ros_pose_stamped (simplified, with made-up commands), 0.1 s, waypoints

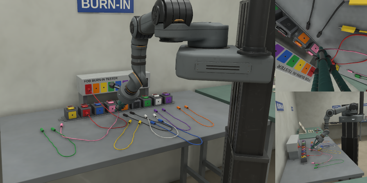R 487 -352 56, 48 -53 -69, -46 52 -72, 8. Base. Camera 113 973 526, 19 -95 -26, -98 -20 0
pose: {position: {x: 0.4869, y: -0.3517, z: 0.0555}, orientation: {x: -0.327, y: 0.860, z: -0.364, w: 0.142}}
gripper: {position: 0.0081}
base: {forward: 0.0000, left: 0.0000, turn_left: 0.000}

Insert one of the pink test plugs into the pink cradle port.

pose: {position: {x: 0.4948, y: -0.3603, z: 0.0438}, orientation: {x: -0.328, y: 0.860, z: -0.365, w: 0.143}}
gripper: {position: 0.0000}
base: {forward: 0.0002, left: 0.0001, turn_left: -0.001}
